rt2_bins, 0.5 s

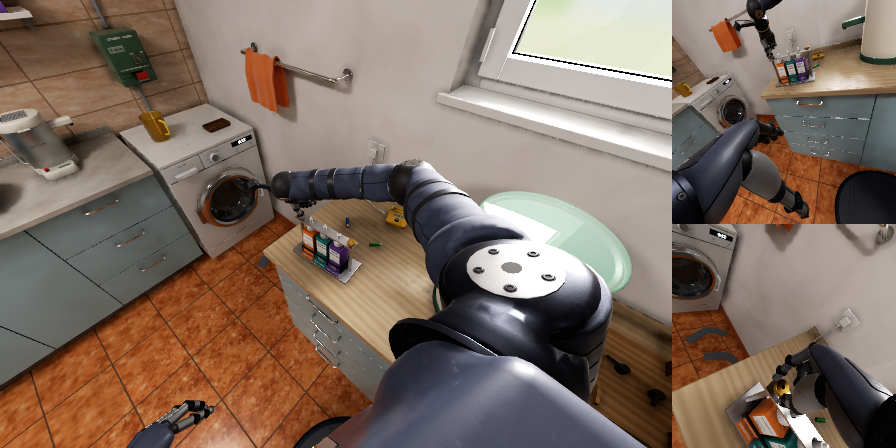R 632 -394 175, 0 0 -100, 55 -83 0, 3, tips 2 32 125, 26 56 125, 7 45 69, -10 42 62, -22 41 56. L 304 120 145, -18 -29 -94, -66 74 -10, 96, tips 15 12 123, 21 -106 124, 4 -106 125, -13 -107 122, -28 -104 102. Base. Head -44 47. Camera 107 -55 778, 49 -47 -73, -69 -72 0

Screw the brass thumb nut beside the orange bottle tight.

0 128 128 128 128 128 128 255 134 127 126 124 129 128 128 128 128 128 128 128 128 128 128 128 128 128 128 128 128 0 128 128 128 128 128 128 128 128 128 128 128 128 128 128 128 128 128 128 128 128
